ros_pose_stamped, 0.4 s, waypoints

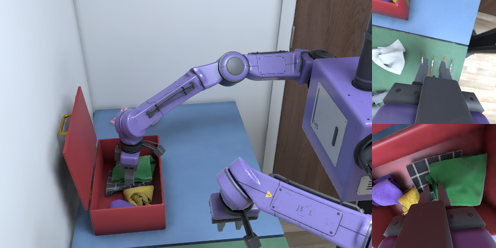R 680 -85 42, 12 -1 -99, -9 -100 0, 22. L 431 246 188, 1 -37 -93, -100 -3 0, 30. Base. Camera 560 856 890, -5 -82 -57, -100 7 -2
right_pose: {position: {x: 0.6797, y: -0.0852, z: 0.0423}, orientation: {x: 0.997, y: -0.046, z: 0.059, w: 0.000}}
right_gripper: {position: 0.0218}
left_pose: {position: {x: 0.4307, y: 0.2463, z: 0.1882}, orientation: {x: 0.705, y: -0.684, z: 0.135, w: 0.133}}
left_gripper: {position: 0.0302}
base: {forward: 0.0000, left: 0.0000, turn_left: 0.000}

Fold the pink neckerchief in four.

right_pose: {position: {x: 0.6756, y: -0.0838, z: 0.0667}, orientation: {x: 0.997, y: -0.039, z: 0.058, w: -0.024}}
right_gripper: {position: 0.0142}
left_pose: {position: {x: 0.4307, y: 0.2461, z: 0.1884}, orientation: {x: 0.705, y: -0.684, z: 0.135, w: 0.133}}
base: {forward: -0.0001, left: 0.0000, turn_left: 0.000}
